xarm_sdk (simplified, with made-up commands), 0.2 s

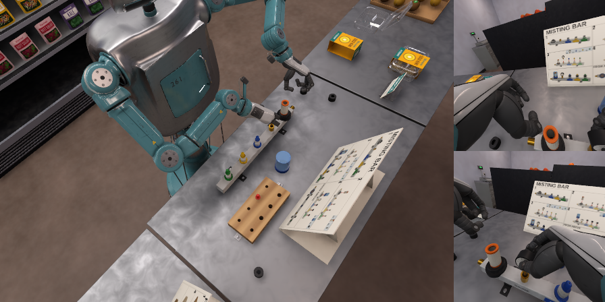R 391 155 132, 0 59 -81, 100 0 0, 13, tips 16 33 124, 21 61 125, 3 61 125. L 416 281 172, 23 -37 -90, -85 -52 -1, 15, tips 17 -26 106, 17 -68 108, 7 -44 74. Base. Camera 775 -449 1049, -39 35 -85, 76 64 -9
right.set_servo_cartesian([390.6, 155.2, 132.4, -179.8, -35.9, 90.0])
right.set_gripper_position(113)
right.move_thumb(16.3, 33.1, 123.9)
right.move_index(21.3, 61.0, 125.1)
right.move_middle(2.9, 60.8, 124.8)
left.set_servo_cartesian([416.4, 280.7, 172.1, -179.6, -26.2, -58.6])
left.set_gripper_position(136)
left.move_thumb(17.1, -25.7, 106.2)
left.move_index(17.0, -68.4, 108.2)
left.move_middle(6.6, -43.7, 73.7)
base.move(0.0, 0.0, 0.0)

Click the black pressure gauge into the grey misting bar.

right.set_servo_cartesian([390.6, 155.2, 131.3, -179.7, -35.9, 89.9])
right.set_gripper_position(0)
right.move_thumb(23.4, 79.3, 94.8)
right.move_index(19.1, 28.7, 107.1)
right.move_middle(5.3, 43.8, 115.9)
left.set_servo_cartesian([416.4, 280.9, 172.1, -179.7, -26.2, -58.6])
left.set_gripper_position(137)
left.move_index(16.9, -68.5, 108.1)
left.move_middle(6.6, -43.7, 73.8)
